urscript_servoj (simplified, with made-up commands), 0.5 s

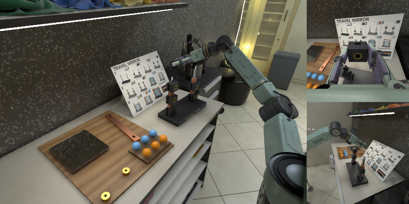R joints 82 95 -59 61 -69 67 -24, 793 -464 296, 86 17 -48, 12 -98 -13, 49. Torso joints 617. Base. Camera 320 401 625, 51 -70 -50, -81 -59 1
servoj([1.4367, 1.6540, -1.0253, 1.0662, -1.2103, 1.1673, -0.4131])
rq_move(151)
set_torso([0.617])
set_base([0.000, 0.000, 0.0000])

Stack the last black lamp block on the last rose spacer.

servoj([1.5823, 1.5134, -0.9414, 1.1251, -1.2682, 0.9313, -0.5518])
rq_move(176)
